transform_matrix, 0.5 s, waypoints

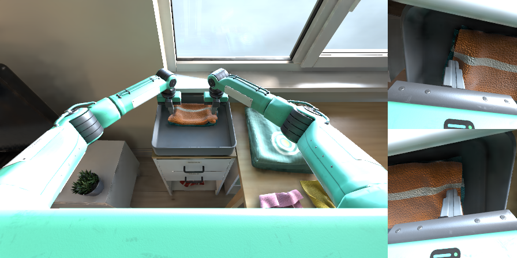R 713 -105 796, 0 0 -100, 1 -100 0, 0. L 712 119 797, 0 0 -100, 1 -100 0, 0. Base. Head 0 54. Camera 130 0 1455, 58 0 -82, 0 -100 0
right matrix: 1.000 0.010 -0.005 0.713 0.010 -1.000 -0.001 -0.105 -0.005 0.001 -1.000 0.796; gripper: 0.000
left matrix: 1.000 0.008 0.003 0.712 0.008 -1.000 0.003 0.119 0.003 -0.003 -1.000 0.797; gripper: 0.000
base: 0.000 0.000 0.000
head: 0.000 0.948

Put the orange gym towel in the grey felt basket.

right matrix: 1.000 0.001 -0.006 0.713 0.001 -1.000 -0.001 -0.104 -0.006 0.001 -1.000 0.792
left matrix: 1.000 0.008 0.011 0.712 0.008 -1.000 0.003 0.117 0.011 -0.003 -1.000 0.789
